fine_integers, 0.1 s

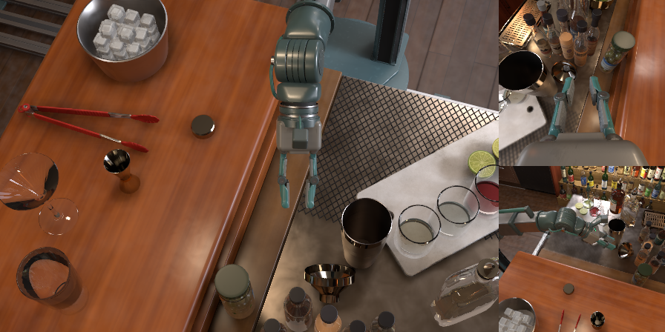R 835 129 188, 75 21 -63, 33 -94 8, 28. Base. Camera 1272 289 1296, -38 -21 -90, -33 94 -8
83502,12926,18770,-27182,-5182,-13185,2758,0,0,0

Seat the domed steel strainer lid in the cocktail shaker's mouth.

85318,14099,14116,-27071,-5053,-13127,2758,-1,-22,0
